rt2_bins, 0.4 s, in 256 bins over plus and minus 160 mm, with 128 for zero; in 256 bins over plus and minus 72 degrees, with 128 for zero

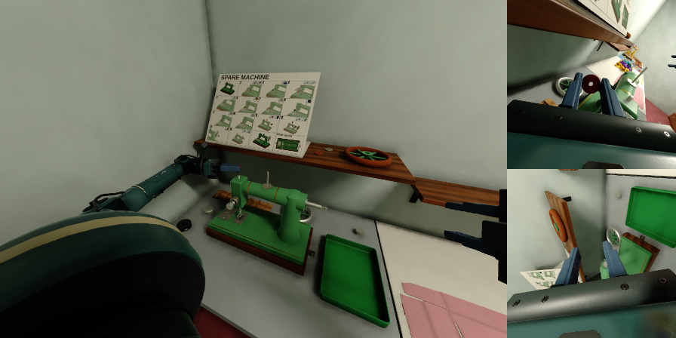R 476 -32 1154, 72 48 -50, -41 -29 -86, 37. L 479 531 1050, 72 -69 -7, -65 -71 28, 29. Base. Head 44 27. Camera 95 64 1358, 64 62 -46, 70 -72 0

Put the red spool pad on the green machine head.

0 128 128 128 128 128 128 170 122 65 168 130 124 105 207 128 128 128 128 128
